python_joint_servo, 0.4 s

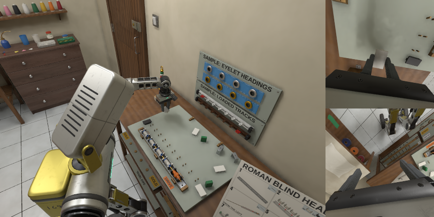R joints 145 73 -102 122 -53 115 -124, 270 -300 315, 0 0 -100, 0 100 0, 110. L joints 106 88 -108 85 -90 88 -70, 369 555 91, 0 1 -100, -92 -40 -1, 31. Torso joints 354. Base. Camera 259 -367 862, 8 77 -64, 99 -11 -1
right.servo_j([2.527, 1.282, -1.775, 2.135, -0.925, 2.010, -2.168])
right.gripper.move(0.110)
left.servo_j([1.846, 1.532, -1.884, 1.483, -1.565, 1.528, -1.214])
left.gripper.move(0.031)
torso.move(0.354)
base.move(0.000, 0.000, 0.000)

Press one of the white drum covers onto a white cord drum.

right.servo_j([2.527, 1.280, -1.772, 2.132, -0.924, 2.012, -2.168])
left.servo_j([1.995, 1.743, -1.956, 1.921, -1.626, 1.630, -0.956])
left.gripper.move(0.023)
torso.move(0.353)
